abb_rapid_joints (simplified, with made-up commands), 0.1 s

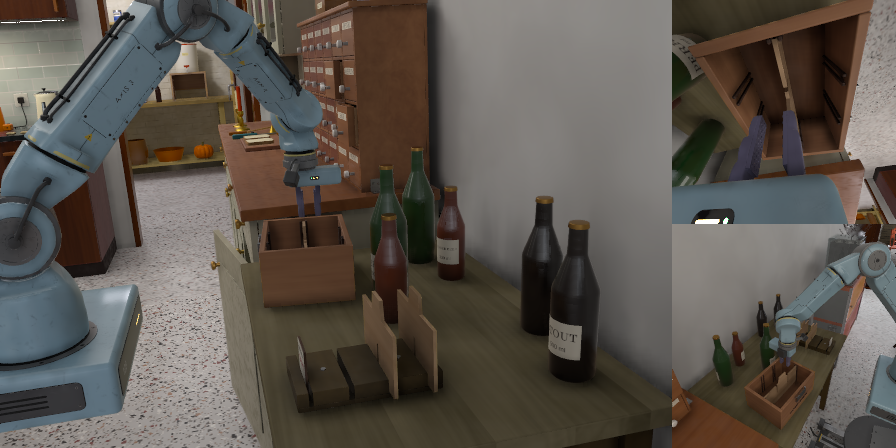R joints -16 37 21 99 -33 55 -51, 516 265 172, 1 0 -100, -99 14 -1, 21. Torso joints 504. Base. Camera 347 -888 467, 19 94 -27, 98 -21 -6
MoveAbsJ [-15.6,37.4,21.4,98.6,-32.6,55.1,-51.5], v10, fine, tool0;
g_MoveTo 21.0;
Set_torso [504.1];
Set_base [0.0,0.0,0.0];

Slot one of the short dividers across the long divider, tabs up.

MoveAbsJ [-9.2,35.1,22.0,103.0,-32.0,52.6,-57.1], v400, fine, tool0;
Set_base [0.3,0.0,0.0];
